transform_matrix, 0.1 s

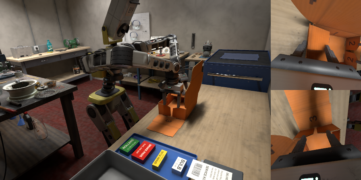R 440 -41 86, 1 1 -100, -100 1 -1, 69. L 454 170 76, 46 -23 -86, -11 -97 21, 63. Base. Camera 743 -816 508, -53 76 -37, 83 55 -6
right matrix: -0.014 -1.000 0.007 0.440 -1.000 0.014 0.005 -0.041 -0.005 -0.006 -1.000 0.086; gripper: 0.069
left matrix: 0.881 -0.105 0.461 0.454 0.007 -0.972 -0.235 0.170 0.473 0.210 -0.856 0.076; gripper: 0.063
base: 0.000 0.000 0.000

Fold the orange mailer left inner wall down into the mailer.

right matrix: -0.008 -1.000 0.000 0.439 -1.000 0.008 -0.001 -0.043 0.001 0.000 -1.000 0.077
left matrix: 0.884 -0.027 0.467 0.453 0.009 -0.997 -0.075 0.179 0.468 0.070 -0.881 0.050; gripper: 0.054
